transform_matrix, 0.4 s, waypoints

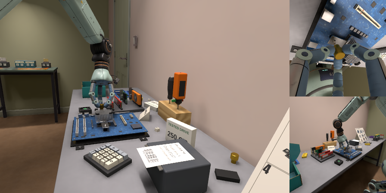R 362 198 81, -6 -38 -92, 5 -93 37, 17, tips 0 -15 146, 15 9 146, -14 9 146. Base. Camera 293 -525 303, 33 91 -25, 94 -33 4
matrix: 0.997 0.054 -0.060 0.362 0.027 -0.926 -0.375 0.198 -0.076 0.373 -0.925 0.081; gripper: 0.017; thumb: 0.000 -0.015 0.146; index: 0.015 0.009 0.146; middle: -0.014 0.009 0.146
base: 0.000 0.000 0.000

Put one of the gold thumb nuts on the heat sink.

matrix: 0.998 0.054 -0.044 0.361 0.035 -0.935 -0.353 0.198 -0.060 0.351 -0.935 0.078; gripper: 0.003; thumb: 0.000 -0.009 0.143; index: 0.005 0.005 0.141; middle: -0.004 0.004 0.141
